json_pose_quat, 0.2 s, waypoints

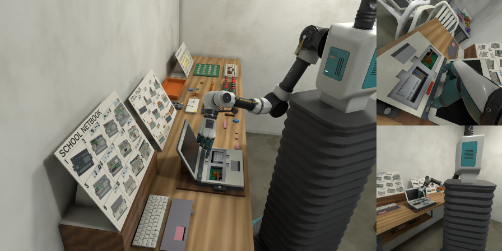R 466 -201 80, 9 -5 -99, 49 87 0, 57, tips 15 -3 124, 15 96 126, 6 43 74, -10 40 66, -21 39 60. Base. Camera 978 735 810, -35 -79 -50, -92 38 3
{"arm": {"position": [0.466, -0.201, 0.080], "rotation": [0.051, 0.256, 0.965, -0.012], "gripper": 0.057, "thumb": [0.015, -0.003, 0.124], "index": [0.015, 0.096, 0.126], "middle": [0.006, 0.043, 0.074], "ring": [-0.010, 0.040, 0.066], "little": [-0.021, 0.039, 0.060]}, "base": [0.000, 0.000, 0.000]}

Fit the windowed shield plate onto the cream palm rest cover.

{"arm": {"position": [0.466, -0.202, 0.080], "rotation": [0.050, 0.256, 0.965, -0.013], "index": [0.015, 0.096, 0.125], "middle": [0.006, 0.044, 0.075], "ring": [-0.010, 0.040, 0.067], "little": [-0.021, 0.039, 0.059]}, "base": [0.005, 0.000, 0.045]}
